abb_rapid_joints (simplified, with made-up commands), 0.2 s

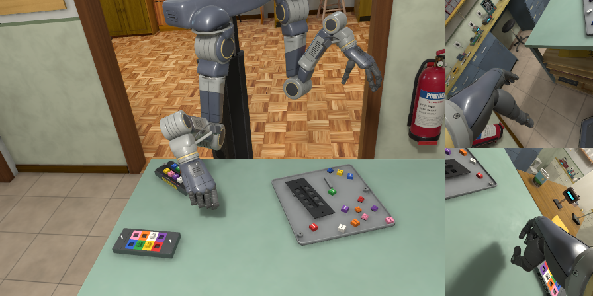R joints 85 19 -20 106 31 -94 -34, 308 -526 65, 0 -1 -100, 94 -34 0, 10, tips 18 29 106, 18 65 108, 6 43 74, -10 40 66, -22 39 60. L joints -23 12 26 138 -3 -111 -6, 371 200 138, 0 0 -100, -100 0 0, 96, tips 15 12 123, 21 -106 124, 4 -106 125, -13 -107 122, -28 -104 102. Torso joints 558. Base. Camera 940 -1014 775, -62 56 -55, 72 68 -12
T_ROB_R: MoveAbsJ [84.9,19.2,-19.7,106.0,31.3,-93.9,-33.9], v10, fine, tool0;
T_ROB_R: g_MoveTo 9.7;
T_ROB_R: Set_thumb [17.6,29.2,106.4];
T_ROB_R: Set_index [17.7,64.8,107.7];
T_ROB_R: Set_middle [6.1,43.1,73.7];
T_ROB_R: Set_ring [-9.8,40.2,65.9];
T_ROB_R: Set_little [-21.6,39.1,59.7];
T_ROB_L: MoveAbsJ [-23.0,11.7,26.2,137.7,-2.8,-111.2,-6.3], v10, fine, tool0;
T_ROB_L: g_MoveTo 96.0;
T_ROB_L: Set_thumb [15.1,12.0,123.1];
T_ROB_L: Set_index [21.1,-105.7,124.2];
T_ROB_L: Set_middle [4.0,-106.2,125.3];
T_ROB_L: Set_ring [-12.5,-106.9,121.5];
T_ROB_L: Set_little [-28.1,-104.4,102.2];
Set_torso [557.8];
Set_base [0.0,0.0,0.0];

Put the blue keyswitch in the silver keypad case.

T_ROB_R: MoveAbsJ [81.4,15.9,-22.4,110.2,34.2,-97.0,-38.6], v400, fine, tool0;
T_ROB_R: g_MoveTo 10.1;
T_ROB_R: Set_index [17.7,64.6,107.6];
T_ROB_R: Set_middle [6.0,43.2,74.0];
T_ROB_R: Set_ring [-9.9,40.2,65.0];
T_ROB_R: Set_little [-21.4,39.0,59.7];
Set_base [0.0,0.1,0.0];
